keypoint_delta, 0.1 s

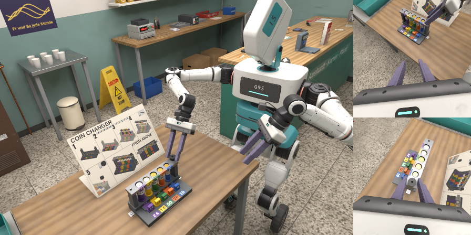R -64 724 836, -30 81 -51, -86 0 51, 37. L 222 632 713, -58 82 -2, -1 1 100, 45. Base. Camera 878, -3 53 85, 100 6 0

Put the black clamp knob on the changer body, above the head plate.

R500500500504500498495500503 L500500500500500500500500500 B500500500
